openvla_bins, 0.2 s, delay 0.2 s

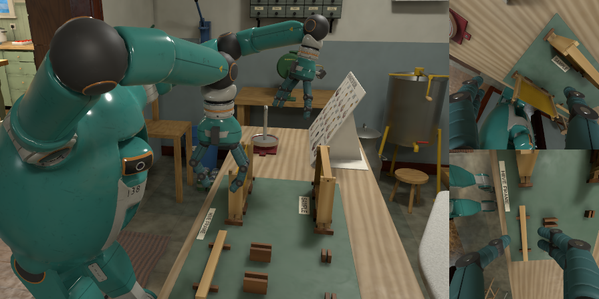R -9 68 829, 1 93 36, 98 6 -18, 43, tips 0 -31 145, 12 30 147, -12 30 147. L 199 -122 1157, -25 94 25, 42 33 -85, 126, tips 0 75 145, 12 -74 147, -12 -74 147. Base. Camera 534, 0 -94 -35

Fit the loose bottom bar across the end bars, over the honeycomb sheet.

124 159 124 128 128 128 88 128 128 128 128 128 128 128 128 128 128 128 128 128 128 128 255 128 128 128 128 128 128 128 128 128 128 128 128
